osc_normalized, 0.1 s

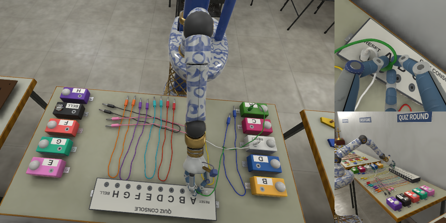R 774 21 100, 75 11 -65, 14 -99 -1, 12, tips 0 -11 146, 9 5 148, -16 12 146. Base. Camera 858 -105 844, -49 -1 -87, -7 100 3

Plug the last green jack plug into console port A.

[0.002, -0.001, -0.023, 0.000, 0.000, 0.000, 1.00, 0.000, 0.008, -0.006, -0.010, -0.005, -0.011, 0.010, -0.007, -0.006, 0.000, 0.000, 0.000]
